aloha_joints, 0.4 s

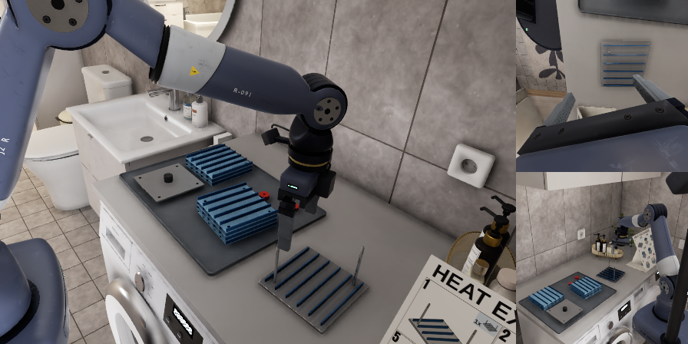R joints 14 40 67 0 73 42, 565 -128 206, -2 0 -100, 83 56 -2, 110. Torso joints 588. Base. Camera 239 -547 618, 42 75 -51, 88 -47 5
[0.246, 0.703, 1.176, -0.008, 1.277, 0.733, 1.00, 0.588, 0.000, 0.000, 0.000]

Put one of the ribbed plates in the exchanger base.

[0.199, 0.896, 0.973, 0.003, 1.277, 1.044, 1.00, 0.588, 0.000, 0.000, 0.000]
